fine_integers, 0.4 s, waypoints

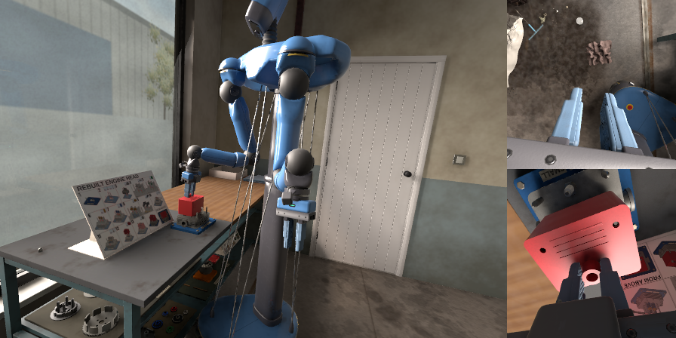R 260 -275 162, 5 -12 -99, 91 42 0, 22. L 286 471 226, 10 14 -98, 26 -96 -11, 24. Base. Camera 762 862 527, -62 -77 -17, -78 62 8
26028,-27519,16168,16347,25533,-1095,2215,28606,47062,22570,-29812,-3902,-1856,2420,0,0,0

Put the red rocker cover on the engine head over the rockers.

26058,-27524,15613,16350,25536,-1091,14,28577,47100,22547,-29701,-3868,-1794,2420,29,11,2
